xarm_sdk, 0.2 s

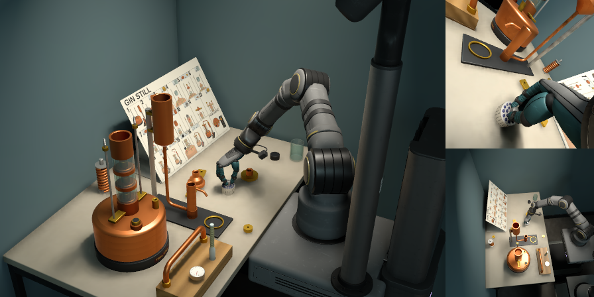R 450 -255 784, -1 0 -100, 78 63 -1, 5, tips 13 27 105, 19 45 106, 3 43 106. Base. Camera -235 1093 1841, 39 -75 -53, -89 -46 0
arm.set_servo_cartesian([450.5, -254.8, 783.8, -179.5, -0.2, 129.0])
arm.set_gripper_position(54)
arm.move_thumb(12.9, 26.6, 104.9)
arm.move_index(18.5, 45.4, 105.9)
arm.move_middle(3.5, 43.4, 106.0)
base.move(0.0, 0.0, 0.0)

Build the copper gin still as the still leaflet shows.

arm.set_servo_cartesian([449.9, -254.2, 810.4, -179.5, -0.3, 129.0])
arm.set_gripper_position(0)
arm.move_thumb(13.6, 34.7, 102.3)
arm.move_index(17.7, 39.2, 103.7)
arm.move_middle(3.7, 40.2, 104.6)
